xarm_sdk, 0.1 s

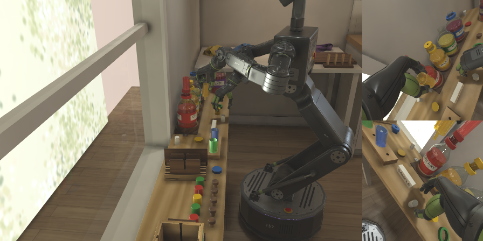R 320 211 82, -1 1 -100, 71 71 0, 53, tips 15 13 124, 24 81 125, 6 81 126, -10 41 66, -21 40 59. L 357 355 249, 10 -3 -99, -96 26 -10, 29, tips 15 -23 124, 24 -67 126, 6 -67 125, -10 -41 57, -21 -40 53. Base. Camera -291 1777 825, 44 -79 -44, -88 -47 -4
right.set_servo_cartesian([320.5, 210.9, 82.3, -179.9, -0.7, 134.9])
right.set_gripper_position(472)
right.move_thumb(15.0, 12.7, 124.5)
right.move_index(23.8, 80.8, 125.4)
right.move_middle(6.2, 81.3, 125.6)
right.move_ring(-9.8, 40.6, 65.6)
right.move_little(-21.1, 39.6, 59.1)
left.set_servo_cartesian([357.0, 355.4, 249.1, -174.2, -0.4, -105.1])
left.set_gripper_position(257)
left.move_thumb(15.0, -22.7, 124.4)
left.move_index(24.1, -66.8, 126.0)
left.move_middle(5.8, -66.6, 125.0)
left.move_ring(-9.7, -41.0, 57.4)
left.move_little(-21.4, -40.0, 52.6)
base.move(0.0, 0.0, 0.0)

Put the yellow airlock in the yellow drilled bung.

right.set_servo_cartesian([318.3, 209.4, 72.0, -179.8, -0.7, 134.9])
right.set_gripper_position(475)
right.move_thumb(15.0, 12.8, 124.5)
right.move_index(23.7, 80.3, 125.3)
right.move_middle(6.1, 81.4, 125.5)
right.move_ring(-9.8, 40.5, 65.2)
right.move_little(-20.8, 39.6, 59.1)
left.set_servo_cartesian([391.5, 329.5, 279.1, -172.2, -0.7, -105.0])
left.set_gripper_position(121)
left.move_thumb(16.1, -34.9, 122.1)
left.move_index(23.0, -59.6, 124.4)
left.move_middle(5.7, -62.2, 123.6)
left.move_ring(-9.8, -41.0, 57.3)
left.move_little(-21.2, -40.4, 52.0)
base.move(-0.1, 0.1, 0.0)
